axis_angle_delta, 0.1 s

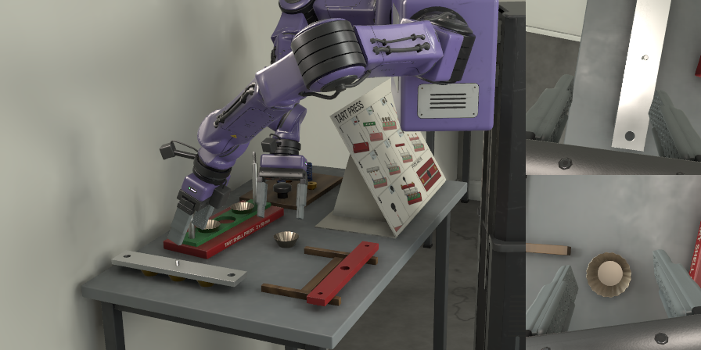R 369 -18 75, 6 44 -90, 99 -14 0, 74. L 525 221 133, 39 -16 -91, -37 -93 0, 74. Base. Camera 234 1738 723, 9 -95 -30, -100 -8 -4

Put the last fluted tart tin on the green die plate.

right position: -1.1 0.1 -0.9; rotation: 0.01 0.06 1.00 3.7
left position: 0.0 0.0 0.0
base: 0.0 0.0 0.0
